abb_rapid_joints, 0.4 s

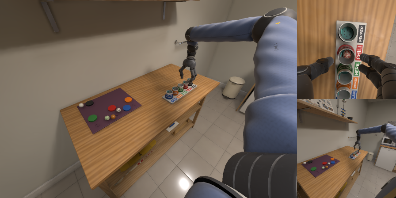R joints 120 53 -138 69 -76 23 -97, 813 -715 111, -3 -2 -100, -95 -30 3, 65, tips 0 -44 177, 15 43 178, -15 43 178. Torso joints 621. Base. Head -24 40. Camera 134 -43 627, 70 -31 -64, -41 -91 0
MoveAbsJ [119.5,53.3,-137.8,68.9,-75.8,23.3,-96.6], vmax, fine, tool0;
g_MoveTo 64.8;
Set_thumb [0.0,-44.4,176.7];
Set_index [15.2,42.9,178.3];
Set_middle [-15.2,42.8,178.1];
Set_torso [621.2];
Set_base [0.0,0.0,0.0];
Set_head [-24.2,39.8];

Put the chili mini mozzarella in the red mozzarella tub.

MoveAbsJ [117.5,54.7,-135.9,69.1,-74.2,21.9,-89.3], vmax, fine, tool0;
g_MoveTo 65.6;
Set_thumb [0.0,-44.9,176.8];
Set_index [15.2,43.4,178.3];
Set_middle [-15.2,43.3,178.1];
